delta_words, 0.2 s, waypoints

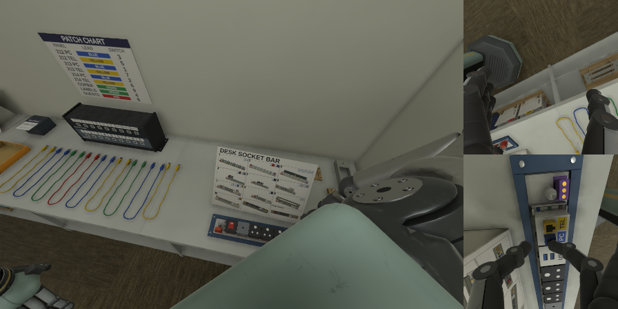R 299 768 230, -12 99 -5, -19 -8 -98, 22, tips 0 -22 145, 23 103 129, 0 18 144, -23 103 129. L -504 629 35, 1 100 0, -71 1 70, 126, tips 0 76 145, 23 -74 147, 0 -74 147, -23 -74 147. Base. Head -30 50. Camera 839, 0 76 64, 100 0 0

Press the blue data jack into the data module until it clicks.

R up 10 away 10 tipaway 0 open 18t500496501i500500500m500515506r500500500 L right 2 away 2 tipleft 1i500500500m500500500r500500500 B500500501 E502500
